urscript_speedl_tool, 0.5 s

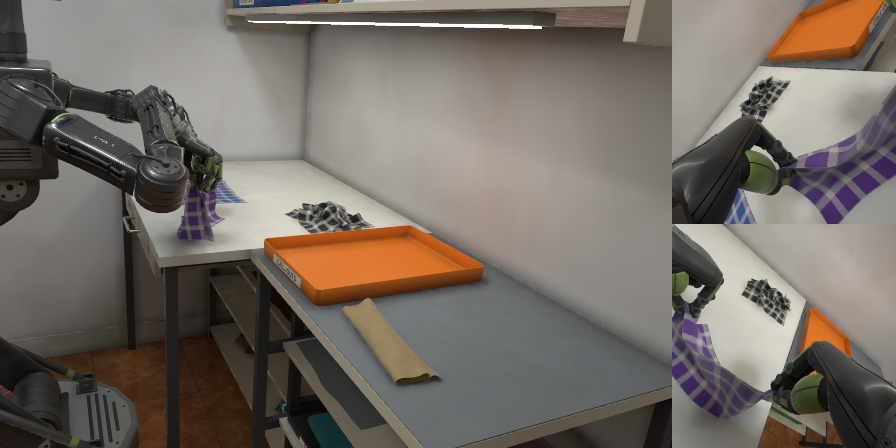R -314 360 1379, 3 100 -1, 91 -2 41, 0, tips 13 39 125, 24 49 125, 4 49 126, -10 43 56, -22 42 51. L -333 425 1585, 2 100 0, -100 2 1, 0, tips 15 -35 125, 25 -46 124, 8 -49 126, -10 -43 56, -22 -42 51. Base. Camera 1318, 2 30 95, 100 -7 0

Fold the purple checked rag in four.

speedl(in_tool([0.000, 0.000, 0.000, 0.00, 0.00, 0.00]), a=5) # right
rq_move(255) # right
set_thumb([0.000, 0.000, 0.000]) # right
set_index([0.000, 0.000, 0.000]) # right
set_middle([0.000, 0.000, 0.000]) # right
set_ring([0.000, 0.000, 0.000]) # right
set_little([0.000, 0.000, 0.000]) # right
speedl(in_tool([-0.030, 0.094, -0.061, -0.01, -0.02, -0.49]), a=5) # left
rq_move(255) # left
set_thumb([0.000, 0.000, 0.000]) # left
set_index([0.000, 0.000, 0.000]) # left
set_middle([0.000, 0.000, 0.000]) # left
set_ring([0.000, 0.000, 0.000]) # left
set_little([0.000, 0.000, 0.000]) # left
set_base([0.000, 0.000, 0.000])
